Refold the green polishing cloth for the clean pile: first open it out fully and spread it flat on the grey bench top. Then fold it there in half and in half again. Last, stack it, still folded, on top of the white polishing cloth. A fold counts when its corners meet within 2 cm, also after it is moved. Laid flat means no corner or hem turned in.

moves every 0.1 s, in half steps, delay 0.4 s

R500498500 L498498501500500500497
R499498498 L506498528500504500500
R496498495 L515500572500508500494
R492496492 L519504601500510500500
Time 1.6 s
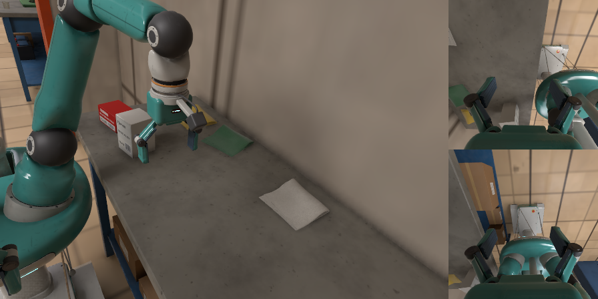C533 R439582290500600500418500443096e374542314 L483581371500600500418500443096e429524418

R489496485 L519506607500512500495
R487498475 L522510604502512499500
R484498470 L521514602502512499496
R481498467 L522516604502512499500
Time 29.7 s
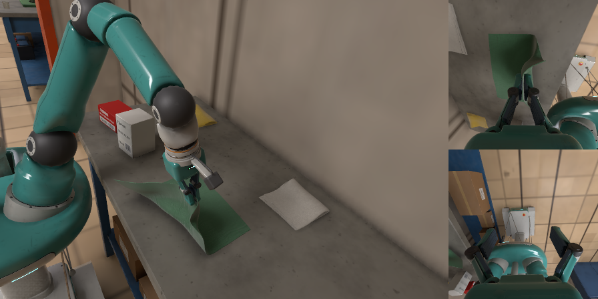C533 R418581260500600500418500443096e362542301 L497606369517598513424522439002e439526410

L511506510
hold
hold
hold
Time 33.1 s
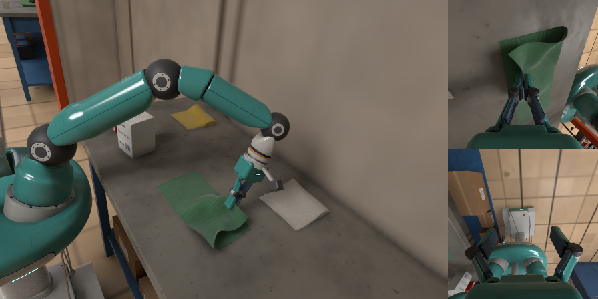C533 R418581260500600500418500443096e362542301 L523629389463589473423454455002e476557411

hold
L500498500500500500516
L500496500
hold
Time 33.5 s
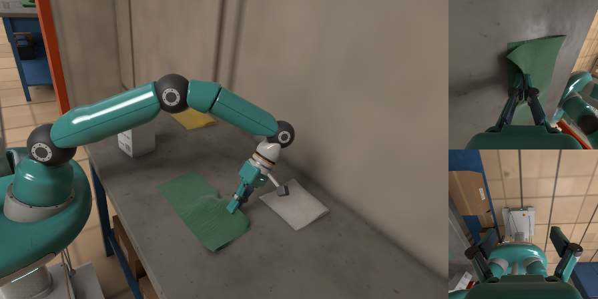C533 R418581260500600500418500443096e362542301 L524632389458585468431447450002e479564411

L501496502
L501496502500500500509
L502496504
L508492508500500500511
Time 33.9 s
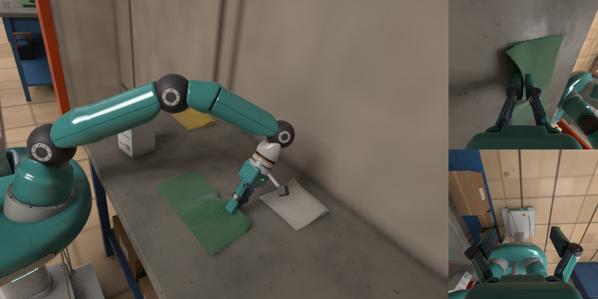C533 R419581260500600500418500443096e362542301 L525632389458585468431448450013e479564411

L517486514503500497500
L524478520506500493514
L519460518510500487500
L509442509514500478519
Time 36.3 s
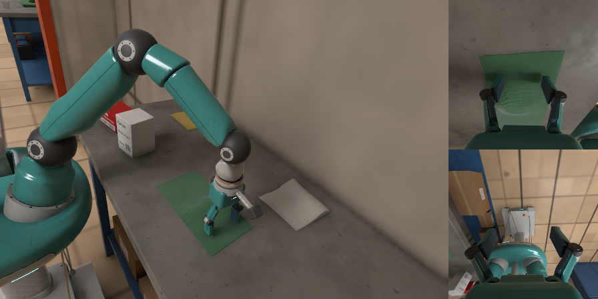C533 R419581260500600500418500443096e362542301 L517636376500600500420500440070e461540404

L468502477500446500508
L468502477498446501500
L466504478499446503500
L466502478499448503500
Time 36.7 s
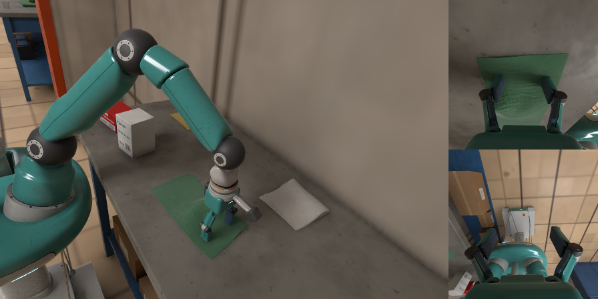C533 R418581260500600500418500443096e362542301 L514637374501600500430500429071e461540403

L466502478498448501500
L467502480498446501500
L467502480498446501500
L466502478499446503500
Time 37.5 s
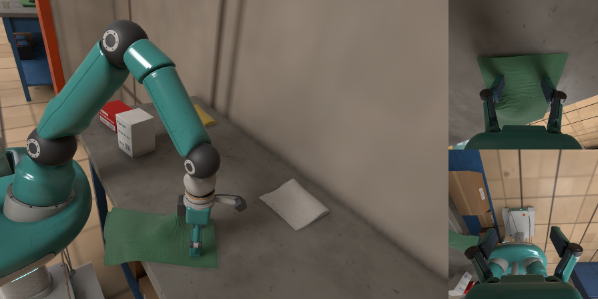C533 R418581260500600500418500443096e362542301 L500637364501600500506500400070e456536401

L472502482498450501500
L504502505498468501500
L539502529
L557502540498500501500
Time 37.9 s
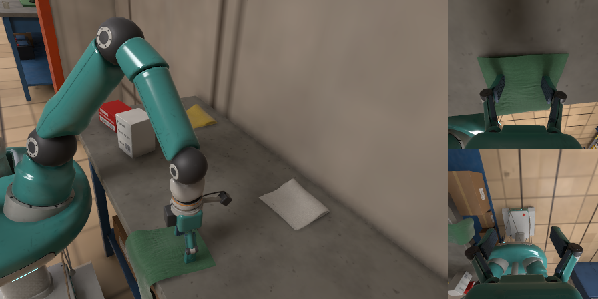C533 R418581260500600500418500443096e362542301 L494637360500600501544501410070e454534400

L561502543
L561502543500502500500
L561502543502504499500
L563502544
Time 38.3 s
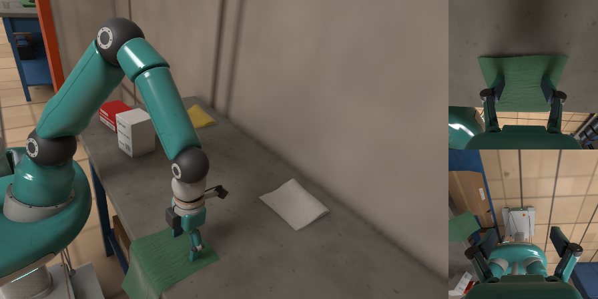C533 R418581260500600500418500443096e362542301 L495637361500600500560500420070e455535400

L561502543499502498500
L561502543499502498500
L557502540
L536502526500502500500
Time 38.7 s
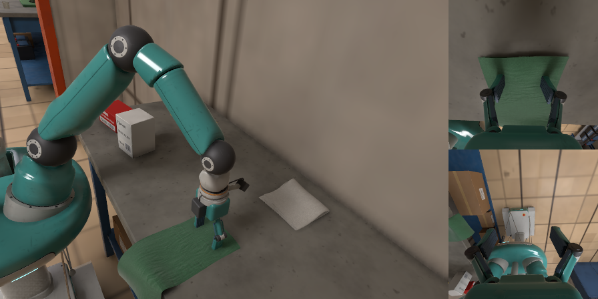C533 R418581260500600500418500443096e362542301 L510637371499600500559501419070e459538402

L513502510
hold
hold
hold
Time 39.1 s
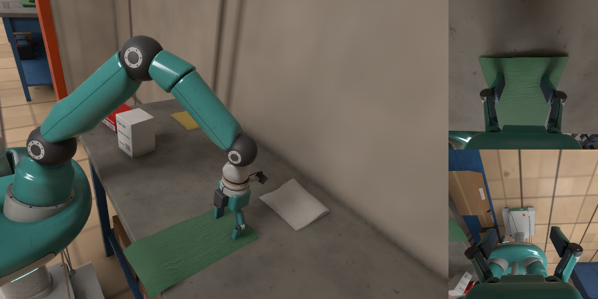C533 R418581260500600500418500443096e362542301 L521637378500600500558500419070e464543404

hold
L487468495502510495500
L471440484507524490497
L450442472513538485500
L436466465519550483500
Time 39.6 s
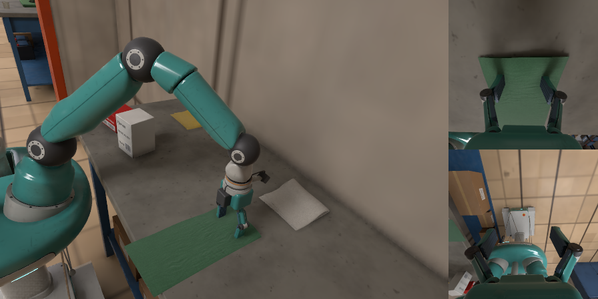C533 R418581260500600500418500443096e362542301 L522637379500600500558500418070e465543404

L432484460522554481500
L431490458525554482500
L431492458527554486500
L431492458529552487500
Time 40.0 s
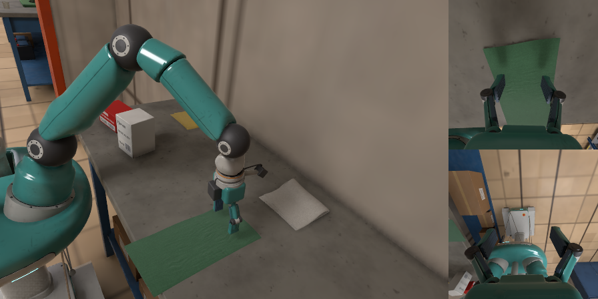C533 R419581260500600500418500443096e362543301 L518630377505600504547501412069e457537404

L431496458532552488497
L432498460533550492500
L432500460536548493500
L431502458539548494497
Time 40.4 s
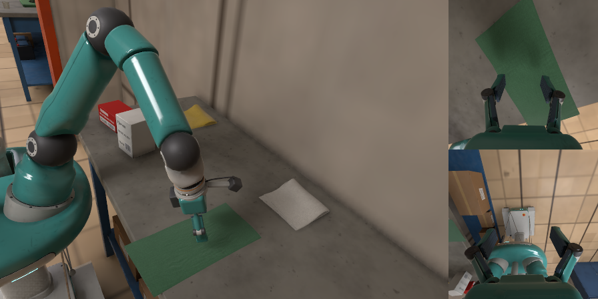C533 R418581260500600500418500443096e362543301 L502626367524595517505517401067e448530402

L429504459541546495500
L431504458542544496500
L432508460543542498500
L435510463541538499500
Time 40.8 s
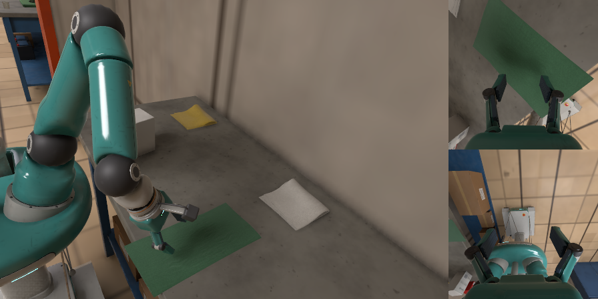C533 R419581260500600500418500443096e362542301 L489626359538588527474538411064e445529393

L460506479526522499500
hold
L501498502500500500500
L501498502500500500500
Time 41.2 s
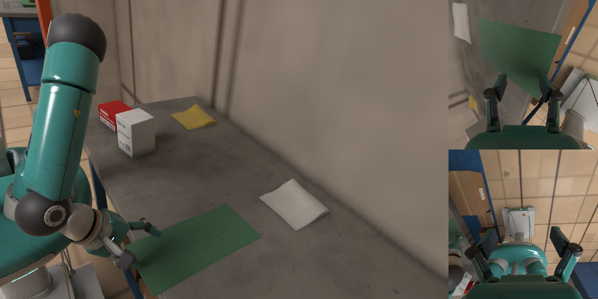C533 R419581260500600500418500443096e362542301 L472627348555575538448566446063e442532375

hold
L500500500
L502514504
L502530505
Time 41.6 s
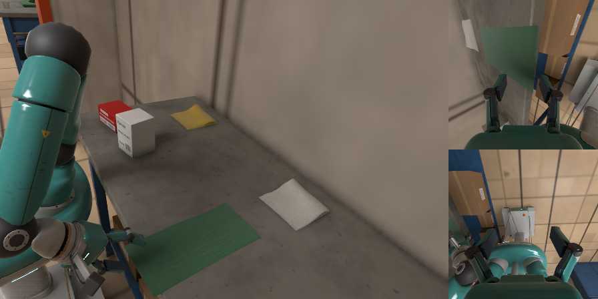C533 R419581260500600500418500443096e362542301 L467628345559570541443572460063e439533368

L508536508
L516530511
L523518516
L527508521500500500485
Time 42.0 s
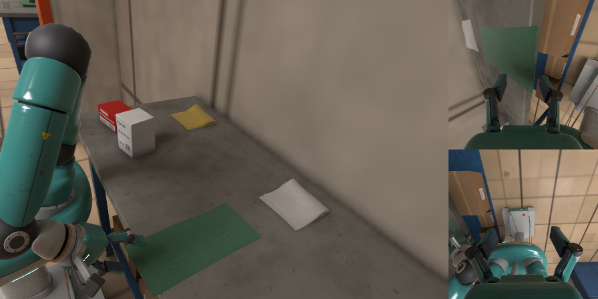C533 R419581260500600500418500443096e362542301 L467629345559569541443572460063e440534367

L517500514
L503494503498500501471
L495488498
L496484500500500500460
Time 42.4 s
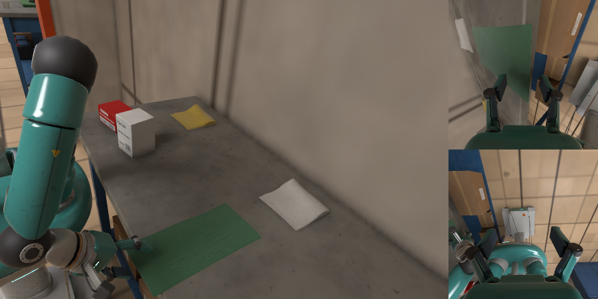C533 R419581260500600500418500443096e362542301 L470637347559569541443572460063e443537365

L498486501500500500466
L497490499
L497492499
hold
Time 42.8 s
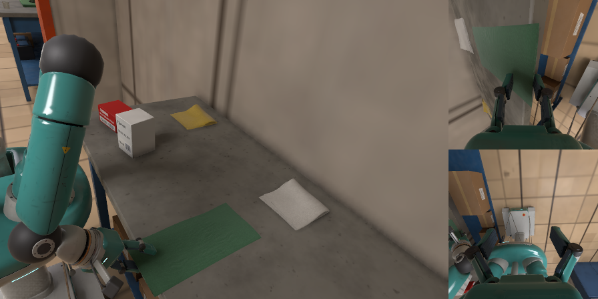C533 R419581260500600500418500443096e362542301 L472636349559570541443572460034e444537367

hold
hold
L511466510493500510500
L523432518487500521500
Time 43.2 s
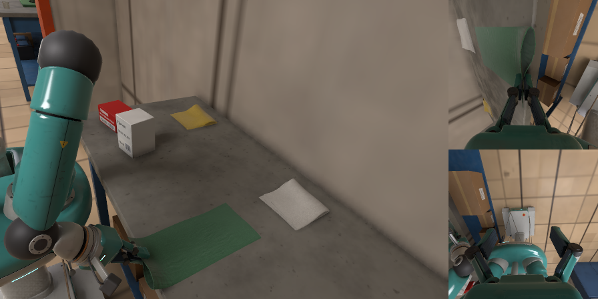C533 R419581260500600500418500443096e362542301 L472634349559570541443572460003e443536368

L531420526483498525500
L536424528484498523500
L544432529484500523500
L550442534485500524500
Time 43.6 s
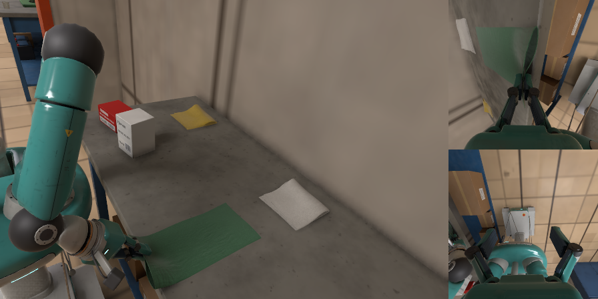C533 R419582260500600500418500443096e362542301 L473629350555574539440567458003e443534372

L556452541483500525500
L559460544481500526500
L562472545482502528500
L564484546482502528500
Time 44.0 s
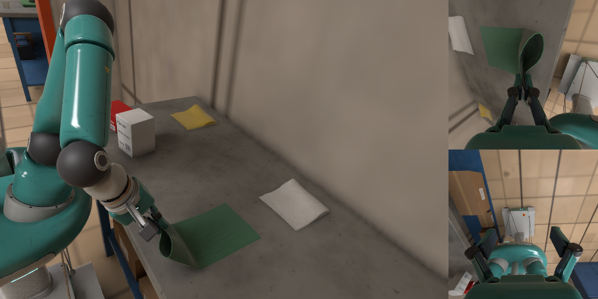C533 R419581260500600500418500443096e362542301 L482614356540587528429549449003e440526396

L566496545480500529500
L561504543481500526500
L538504527489502516500
hold
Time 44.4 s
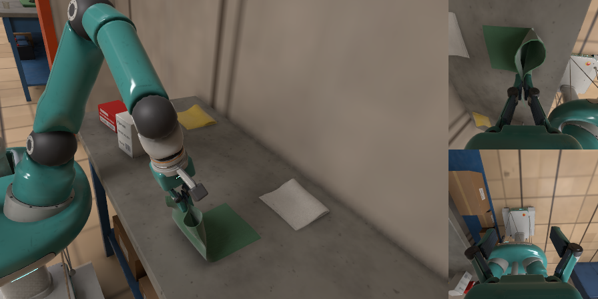C533 R418581260500600500418500443096e362542301 L495607365521597515421525444003e439526408

hold
hold
hold
hold
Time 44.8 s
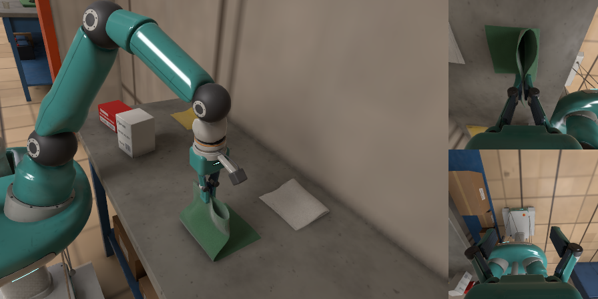C533 R419581260500600500418500443096e362542301 L506608373505600504419507442003e445529408

hold
hold
hold
hold
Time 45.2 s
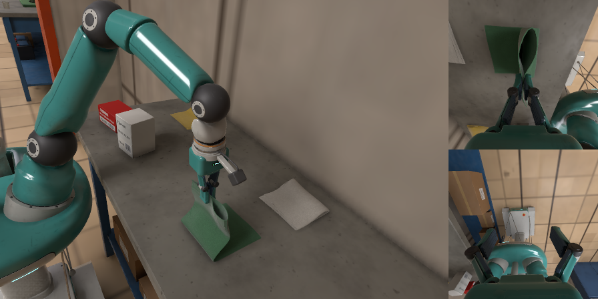C533 R419581260500600500418500443096e362542301 L505608372506600504419507442003e445529408

L504500505498498501500
L523510518491492510500
L542522531485488520500
L551534536483492525500
L548542533483496525500
L542548530481498526500
L536552528478500529500
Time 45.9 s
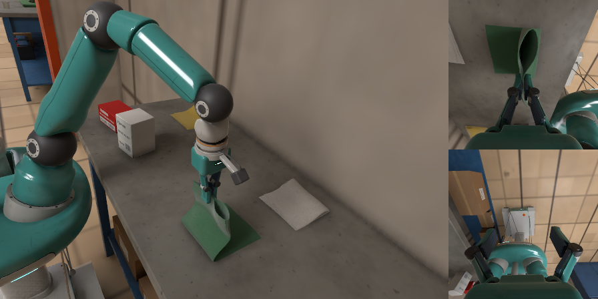C533 R418581260500600500418500443096e362542301 L507609374503600502420503440003e447530408

L534554527476500535500
L535554524476500535500
L535544524478500529500
L535534524481500526500
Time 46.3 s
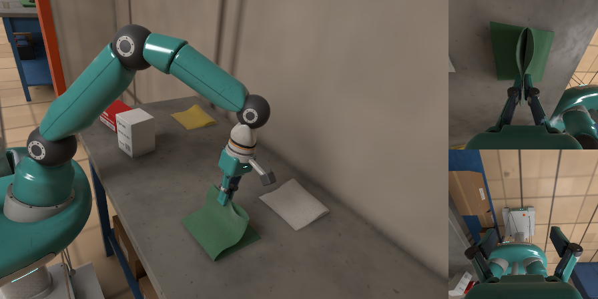C533 R418581260500600500418500443096e362542301 L518618381483598488424479438003e461540407

L527522521487500519500
hold
hold
hold
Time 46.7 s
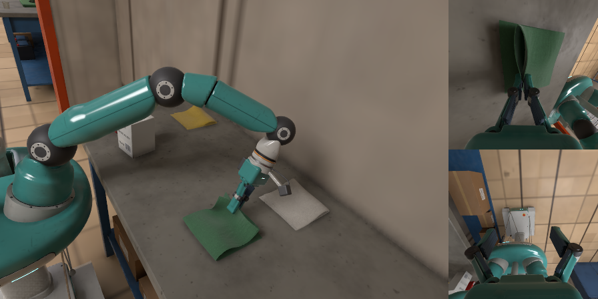C533 R419581260500600500418500443096e362542301 L525628386462589473432454443003e479562409

L500498500500500500500
hold
hold
hold
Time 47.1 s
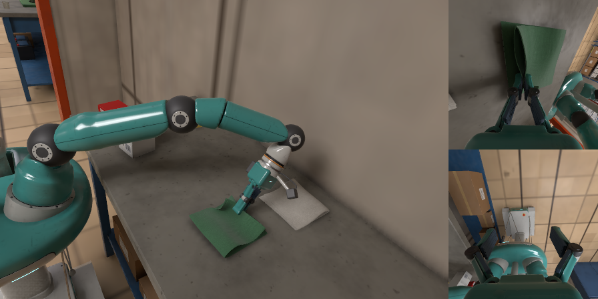C533 R419581260500600500418500443096e362542301 L529633389452581466438442448003e485576409

L501498502500500500515
L501496502
hold
hold
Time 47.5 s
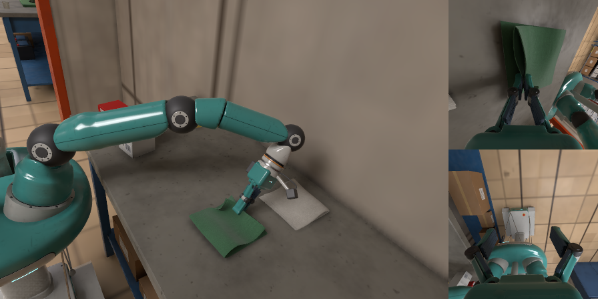C533 R418581260500600500418500443096e362542301 L529633389453581466437442448003e485576409

hold
hold
L501496502500500500508
L507494506
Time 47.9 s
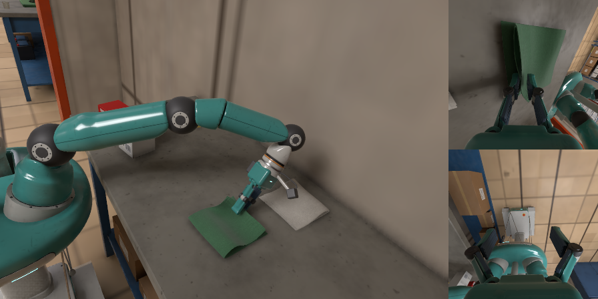C533 R419581260500600500418500443096e362542301 L529632389453581466438442448018e485577409

L514490511501500497511
L523482516504500494500
L523470518509500490515
L514458511512500484500
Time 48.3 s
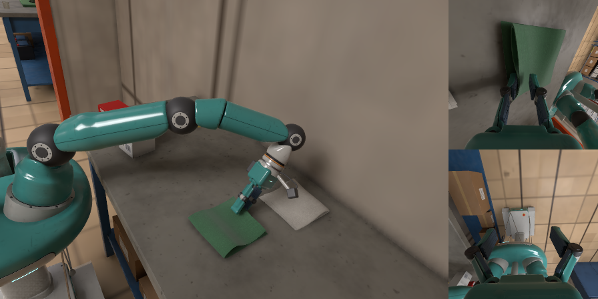C533 R419581260500600500418500443096e362542301 L529632390453581466437442448026e485577409

L504448505514500478510
L493456494519484483500
L485480487525462493503
L480496480528450499500
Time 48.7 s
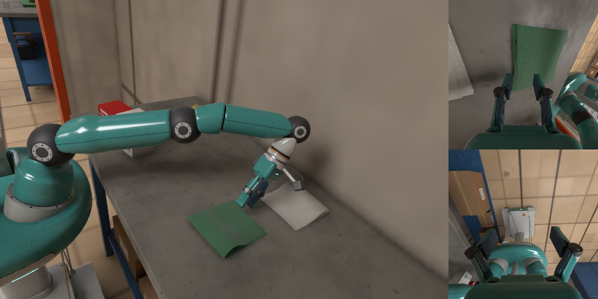C533 R419581260500600500418500443096e362542301 L534628393458585470434448445044e487583408

L479498479525448498504
L478496479523448497500
L478496481523446497504
L480498480522444495500
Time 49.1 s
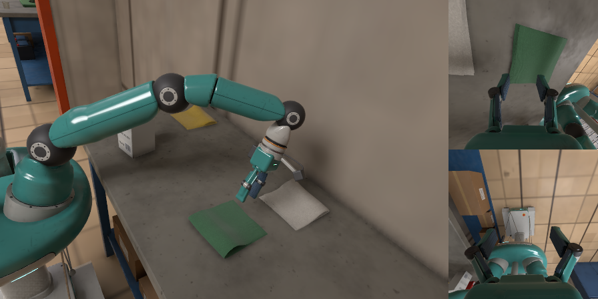C533 R419581260500600500418500443096e362542301 L532621391470593479442464427052e479562408

L479498479519444494504
L479500479517444494500
L479504479516444493503
L479508479516444491500
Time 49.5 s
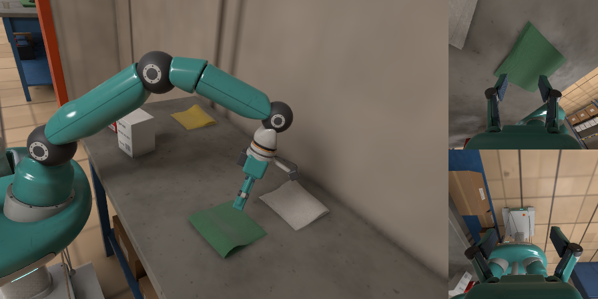C533 R419581260500600500418500443096e362542301 L528621386480597486476481405060e471550407

L478510481515444489504
L478512481513442490500
L480512480510442489500
L487508486507460490500
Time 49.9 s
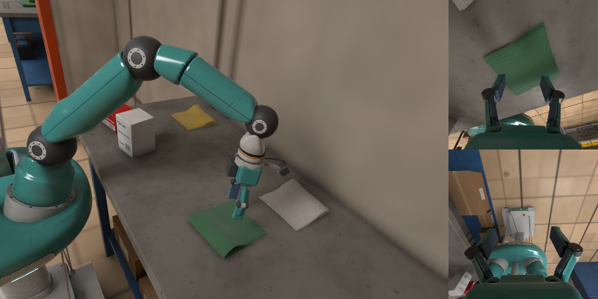C533 R419581260500600500418500443096e362542301 L524622382488599492512493401066e465543406

L493502494503484497500
hold
hold
L508516508498496501500
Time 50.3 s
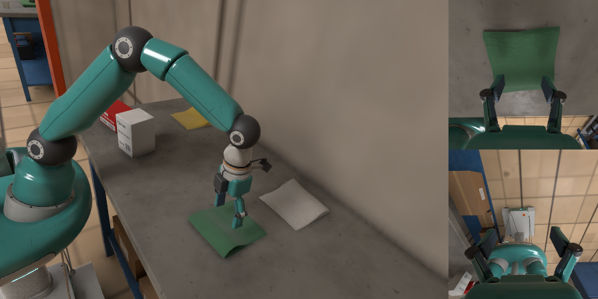C533 R419581260500600500418500443096e362542301 L519626377500600500555500416070e460539405

L516532512500494500500
L523540516500494500500
L522536514500494500500
L510528509
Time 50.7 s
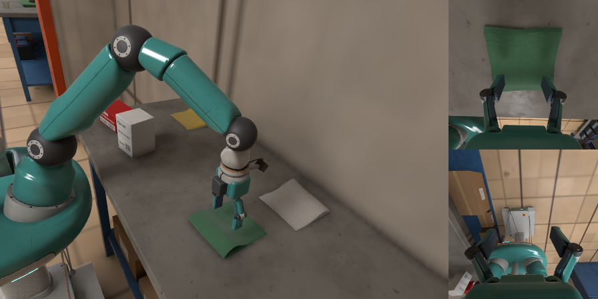C533 R419581260500600500418500443096e362542301 L519626376500600500558500419070e459538404

L501518502500504500500
L488508497500524500500
L477502493500544500500
L469500490500554500500
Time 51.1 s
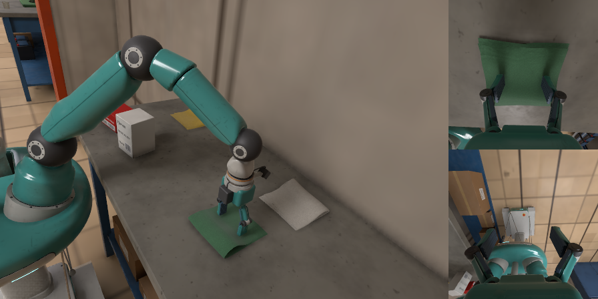C533 R419581260500600500418500443096e362542301 L523635379500600500562500421070e464542404

L466500489500558500500
L468500488500558500500
L469500490500558500500
L469502490500558500500
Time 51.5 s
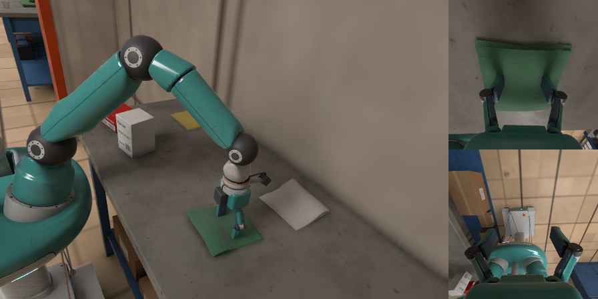C533 R418581260500600500418500443096e362542301 L521636378500600500543500410070e464542404

L468500488500558500500
L466500489499558503500
L466502489499558503500
L468502488500556500500
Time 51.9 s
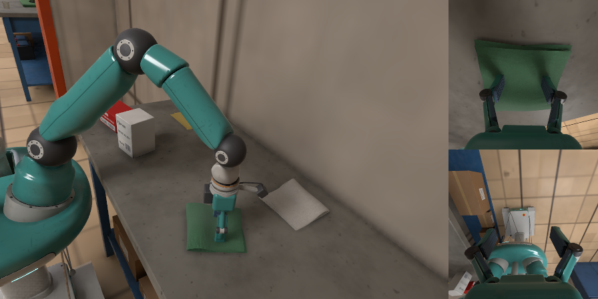C533 R418581260500600500418500443096e362542301 L515636376500600500507500400071e461539404

L468500488500556500500
L468500488498558501500
L469502490498558501500
L469502490501558502500
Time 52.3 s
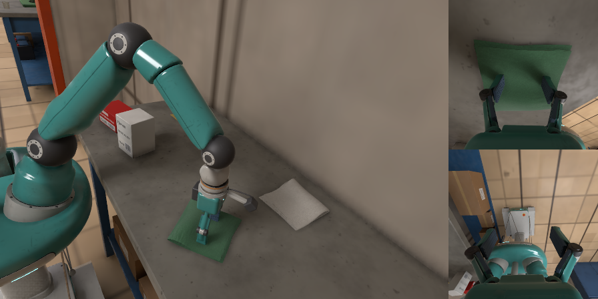C533 R418581260500600500418500443096e362542301 L508636373500600500460500408071e458537404

L468500488501558502500
L466500489500558500500
L466502489498558501500
L468500488499558503500
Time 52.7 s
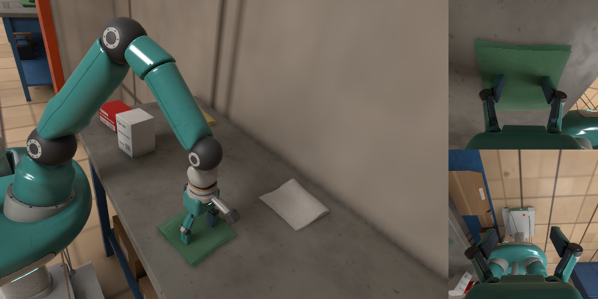C533 R418581260500600500418500443096e362542301 L502636371501600500426500433071e455535404

L469500490501558502500
L469502490500558500500
L466500489498556501500
L466500489499556503500
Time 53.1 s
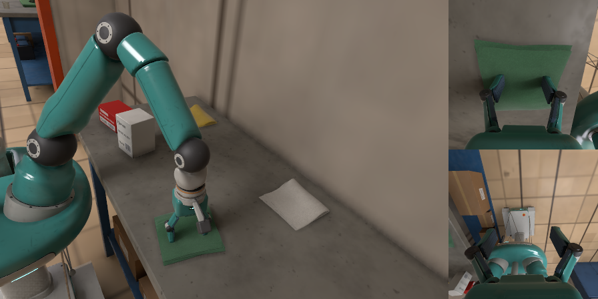C533 R418581260500600500418500443096e362542301 L495636368500600500405500470071e452533404

L469502490501558502500
L469502490500558500500
L466500489500558500500
L467500491501558502500
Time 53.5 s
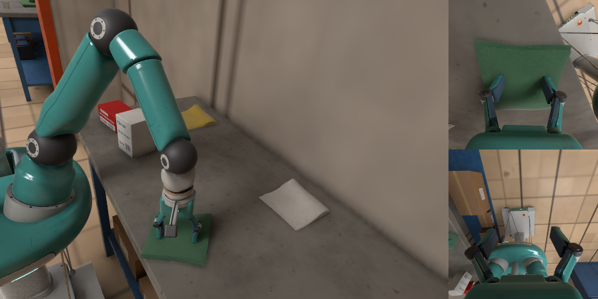C533 R418581260500600500418500443096e362542301 L489636366501600500401501511070e450531404

L469502490501558502500
L469502490501558502500
L469500490501554502500
L480500494499534503500
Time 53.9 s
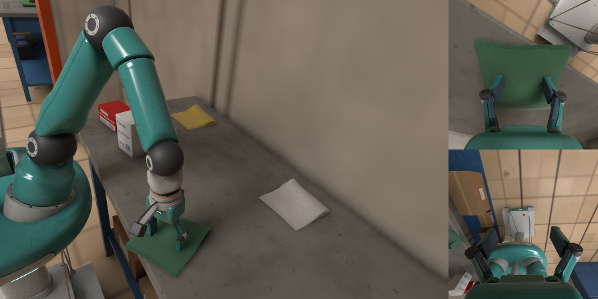C533 R418581260500600500418500443096e362542301 L482636363501600500414501551070e448530404

hold
L496502502500502500500
hold
hold
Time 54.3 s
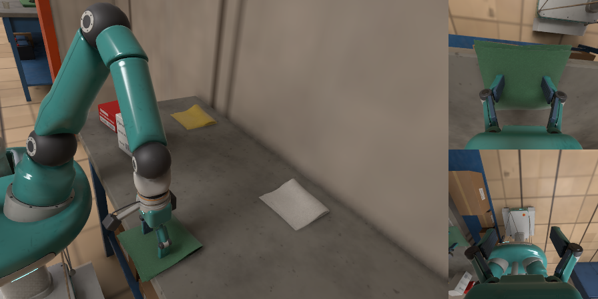C533 R418581260500600500418500443096e362542301 L477636361501600500438500579071e446529404

hold
hold
L497470497503488497500
L492444492507474490500
